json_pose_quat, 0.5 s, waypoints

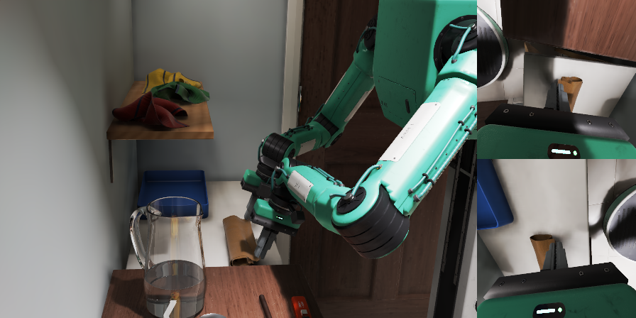R 458 -168 34, 35 -1 -94, -94 0 -35, 2. L 458 50 32, 36 0 -93, 93 0 36, 2. Base. Camera 639 1175 618, -10 -95 -30, -99 10 2
{"right": {"position": [0.458, -0.168, 0.034], "rotation": [0.125, -0.694, 0.697, -0.128], "gripper": 0.002}, "left": {"position": [0.458, 0.050, 0.032], "rotation": [0.127, 0.694, 0.697, 0.129], "gripper": 0.002}, "base": [0.000, 0.000, 0.000]}

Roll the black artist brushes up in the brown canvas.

{"right": {"position": [0.452, -0.169, 0.021], "rotation": [0.134, -0.696, 0.692, -0.136], "gripper": 0.003}, "left": {"position": [0.452, 0.050, 0.019], "rotation": [0.135, 0.692, 0.695, 0.138], "gripper": 0.004}}
